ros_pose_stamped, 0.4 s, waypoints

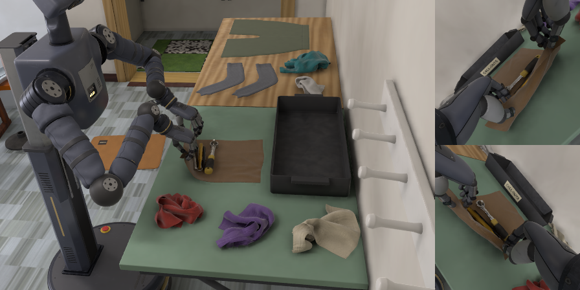R 425 -27 86, 0 0 -100, 93 37 0, 0, tips 18 50 120, 16 62 126, 4 54 124, -12 52 122, -27 54 109. L 410 146 56, 17 -4 -98, -96 21 -18, 16, tips 15 -32 125, 21 -62 126, 4 -63 125, -13 -62 122, -27 -64 109. Base. Camera 801 -1345 1019, -16 82 -55, 99 15 -6
right_pose: {position: {x: 0.4247, y: -0.0271, z: 0.0855}, orientation: {x: -0.560, y: -0.829, z: 0.001, w: 0.000}}
right_gripper: {position: 0.0000}
right_thumb: {thumb_x: 0.0182, thumb_y: 0.0498, thumb_z: 0.1199}
right_index: {index_x: 0.0159, index_y: 0.0620, index_z: 0.1258}
right_middle: {middle_x: 0.0045, middle_y: 0.0542, middle_z: 0.1238}
right_ring: {ring_x: -0.0125, ring_y: 0.0521, ring_z: 0.1220}
right_little: {little_x: -0.0273, little_y: 0.0542, little_z: 0.1094}
left_pose: {position: {x: 0.4104, y: 0.1462, z: 0.0558}, orientation: {x: -0.626, y: 0.774, z: -0.069, w: 0.057}}
left_gripper: {position: 0.0156}
left_thumb: {thumb_x: 0.0148, thumb_y: -0.0317, thumb_z: 0.1248}
left_index: {index_x: 0.0211, index_y: -0.0616, index_z: 0.1259}
left_middle: {middle_x: 0.0040, middle_y: -0.0629, middle_z: 0.1255}
left_ring: {ring_x: -0.0125, ring_y: -0.0624, ring_z: 0.1216}
left_little: {little_x: -0.0274, little_y: -0.0641, little_z: 0.1093}
base: {forward: 0.0000, left: 0.0000, turn_left: 0.000}

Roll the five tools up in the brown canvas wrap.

right_pose: {position: {x: 0.4244, y: -0.0271, z: 0.0860}, orientation: {x: -0.560, y: -0.829, z: 0.001, w: 0.000}}
right_thumb: {thumb_x: 0.0201, thumb_y: 0.0731, thumb_z: 0.1059}
right_index: {index_x: 0.0193, index_y: 0.0378, index_z: 0.1157}
right_middle: {middle_x: 0.0050, middle_y: 0.0468, middle_z: 0.1199}
right_ring: {ring_x: -0.0125, ring_y: 0.0529, ring_z: 0.1220}
right_little: {little_x: -0.0272, little_y: 0.0542, little_z: 0.1094}
left_pose: {position: {x: 0.4038, y: 0.1480, z: 0.0542}, orientation: {x: -0.626, y: 0.775, z: -0.069, w: 0.056}}
left_gripper: {position: 0.0000}
left_thumb: {thumb_x: 0.0148, thumb_y: -0.0410, thumb_z: 0.1248}
left_index: {index_x: 0.0211, index_y: -0.0505, index_z: 0.1261}
left_middle: {middle_x: 0.0040, middle_y: -0.0550, middle_z: 0.1255}
left_ring: {ring_x: -0.0125, ring_y: -0.0545, ring_z: 0.1217}
left_little: {little_x: -0.0275, little_y: -0.0561, little_z: 0.1093}
base: {forward: -0.0001, left: 0.0000, turn_left: 0.000}
